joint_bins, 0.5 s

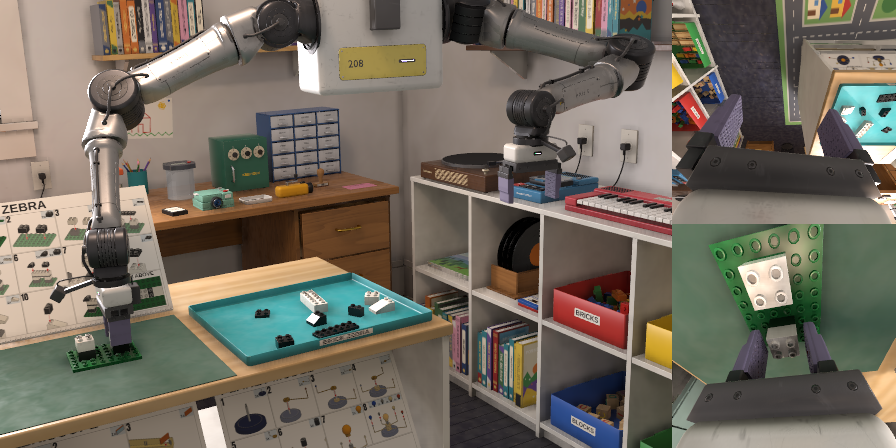R joints 5 72 -55 71 85 -38 -104, 265 -636 825, 0 0 -100, -99 -13 0, 46. L joints 67 48 -95 121 65 -80 76, 393 192 1040, 0 0 -100, 0 -100 0, 94. Torso joints 537. Base. Camera 1779 -664 1379, -93 29 -24, 31 95 -4

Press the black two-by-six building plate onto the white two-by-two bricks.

126 141 127 153 118 127 148 126 128 128 128 128 128 128 128 255 128 128 128 128
